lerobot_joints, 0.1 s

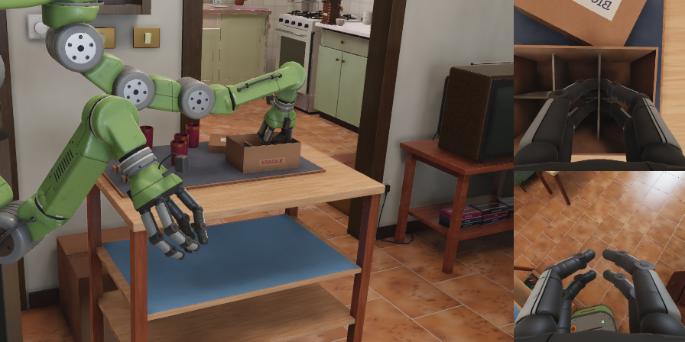R joints -3 -12 42 117 45 -139 153, 513 -208 144, 62 -11 -78, -20 -98 -2, 10, tips 18 -13 147, 18 13 146, -18 13 146, -18 -13 146. L joints 43 50 16 39 26 -130 -142, 468 675 61, -22 27 -94, 77 63 0, 0, tips 18 5 145, 18 -7 145, -18 -6 145, -18 6 145. Torso joints 629. Base. Camera 824 -1128 618, -20 92 -33, 97 23 6
{"right_j1.pos": -3.0, "right_j2.pos": -12.4, "right_j3.pos": 42.2, "right_j4.pos": 117.3, "right_j5.pos": 45.0, "right_j6.pos": -139.1, "right_j7.pos": 152.7, "right_grip.pos": 8, "right_thumb_x.pos": 18.4, "right_thumb_y.pos": -13.2, "right_thumb_z.pos": 146.8, "right_index_x.pos": 18.4, "right_index_y.pos": 12.6, "right_index_z.pos": 146.4, "right_middle_x.pos": -18.4, "right_middle_y.pos": 13.1, "right_middle_z.pos": 146.5, "right_ring_x.pos": -18.4, "right_ring_y.pos": -13.1, "right_ring_z.pos": 146.5, "left_j1.pos": 42.8, "left_j2.pos": 50.2, "left_j3.pos": 16.2, "left_j4.pos": 38.8, "left_j5.pos": 25.9, "left_j6.pos": -129.5, "left_j7.pos": -141.8, "left_grip.pos": 0, "left_thumb_x.pos": 18.4, "left_thumb_y.pos": 5.4, "left_thumb_z.pos": 145.3, "left_index_x.pos": 18.4, "left_index_y.pos": -6.8, "left_index_z.pos": 145.4, "left_middle_x.pos": -18.4, "left_middle_y.pos": -6.2, "left_middle_z.pos": 145.4, "left_ring_x.pos": -18.4, "left_ring_y.pos": 6.0, "left_ring_z.pos": 144.9, "t1.pos": 629.1, "forward.pos": 0.0, "left.pos": 0.0, "turn_left.pos": 0.0}

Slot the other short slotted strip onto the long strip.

{"right_j1.pos": -3.0, "right_j2.pos": -12.4, "right_j3.pos": 42.1, "right_j4.pos": 117.3, "right_j5.pos": 45.0, "right_j6.pos": -139.0, "right_j7.pos": 152.7, "right_grip.pos": 8, "right_thumb_x.pos": 18.4, "right_thumb_y.pos": -13.2, "right_thumb_z.pos": 146.2, "right_index_x.pos": 18.4, "right_index_y.pos": 12.9, "right_index_z.pos": 146.5, "right_middle_x.pos": -18.4, "right_middle_y.pos": 13.0, "right_middle_z.pos": 147.0, "right_ring_x.pos": -18.4, "right_ring_y.pos": -13.0, "right_ring_z.pos": 147.0, "left_j1.pos": 42.8, "left_j2.pos": 50.5, "left_j3.pos": 16.3, "left_j4.pos": 38.6, "left_j5.pos": 26.1, "left_j6.pos": -129.8, "left_j7.pos": -141.7, "left_grip.pos": 0, "left_thumb_x.pos": 18.3, "left_thumb_y.pos": -17.7, "left_thumb_z.pos": 131.0, "left_index_x.pos": 18.4, "left_index_y.pos": 26.4, "left_index_z.pos": 124.1, "left_middle_x.pos": -18.4, "left_middle_y.pos": 26.7, "left_middle_z.pos": 123.5, "left_ring_x.pos": -18.4, "left_ring_y.pos": -26.1, "left_ring_z.pos": 123.3, "t1.pos": 629.2, "forward.pos": -0.1, "left.pos": 0.1, "turn_left.pos": 0.0}
